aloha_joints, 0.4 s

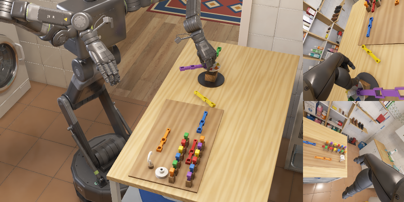R joints -14 135 31 114 106 -55 49, 432 -256 378, 0 0 -100, 100 0 0, 96, tips 15 -12 123, 21 106 124, 4 106 125, -13 107 122, -28 104 102. L joints 103 70 -114 119 58 -59 42, 439 324 129, -4 22 -97, -97 23 9, 15, tips 15 -26 124, 15 -68 125, 6 -44 74, -10 -40 66, -21 -39 59. Torso joints 375. Base. Camera 1574 -1040 1352, -58 51 -63, 68 73 -3
[1.796, 1.230, -1.984, 2.081, 1.004, -1.036, 0.725, 0.16, 0.015, -0.026, 0.124, 0.015, -0.068, 0.125, 0.006, -0.044, 0.074, -0.010, -0.040, 0.066, -0.021, -0.039, 0.059, -0.236, 2.352, 0.533, 1.993, 1.856, -0.952, 0.862, 1.00, 0.015, -0.012, 0.123, 0.021, 0.106, 0.124, 0.004, 0.106, 0.125, -0.013, 0.107, 0.122, -0.028, 0.104, 0.102, 0.375, 0.000, 0.000, 0.000]

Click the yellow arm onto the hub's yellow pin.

[1.734, 0.973, -1.973, 1.968, 1.038, -1.387, 1.382, 0.16, 0.015, -0.026, 0.124, 0.015, -0.068, 0.125, 0.006, -0.044, 0.074, -0.010, -0.040, 0.066, -0.021, -0.039, 0.060, -0.234, 2.352, 0.535, 1.990, 1.861, -0.956, 0.858, 1.00, 0.015, -0.012, 0.123, 0.021, 0.106, 0.124, 0.004, 0.106, 0.125, -0.013, 0.107, 0.122, -0.028, 0.104, 0.102, 0.374, 0.000, 0.000, 0.000]
